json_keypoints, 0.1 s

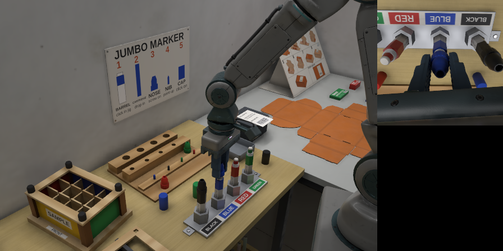R 424 -16 118, 0 0 -100, 20 98 0, 24. Camera 204 667 652, 36 -79 -49, -91 -41 0
{"arm": {"points": [424.3, -15.7, 238.3, 419.4, -37.0, 118.3, 428.2, 5.8, 118.3]}}

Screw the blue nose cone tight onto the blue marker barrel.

{"arm": {"points": [422.3, -16.3, 236.2, 420.7, -25.8, 116.2, 424.8, -6.0, 116.3]}}
